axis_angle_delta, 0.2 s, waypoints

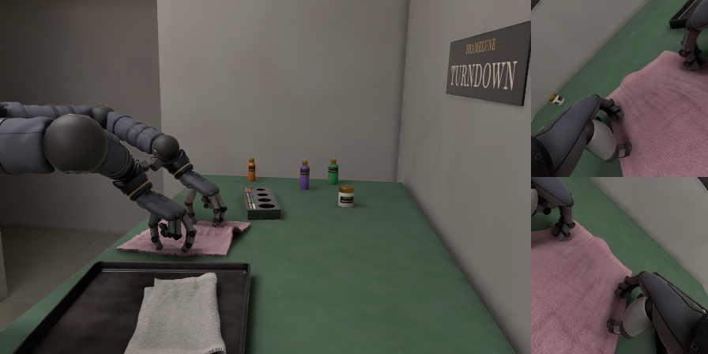R 527 -37 17, 4 -1 -100, 95 -30 4, 46, tips 15 17 124, 24 77 126, 6 78 125, -10 40 66, -22 39 60. L 613 134 18, 4 -2 -100, -90 43 -5, 46, tips 14 -16 124, 23 -78 126, 6 -78 126, -10 -40 66, -21 -39 60. Base. Camera 532 -1087 404, 19 96 -21, 98 -20 1

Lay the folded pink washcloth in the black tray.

right position: 0.0 0.0 -0.4; rotation: -0.79 0.52 -0.33 0.1; gripper: 2.5; thumb: 0.0 0.5 0.0; index: 0.0 -0.6 -0.1; middle: 0.0 -0.5 0.0; ring: 0.0 0.0 -0.1; little: 0.1 0.0 -0.1
left position: 0.0 0.2 -0.4; rotation: -0.20 0.84 0.51 0.1; gripper: 3.6; thumb: 0.1 -0.5 0.1; index: 0.0 0.5 0.0; middle: 0.0 0.6 0.0; ring: 0.0 0.0 0.0; little: 0.0 0.0 -0.1
base: 0.0 0.0 0.0
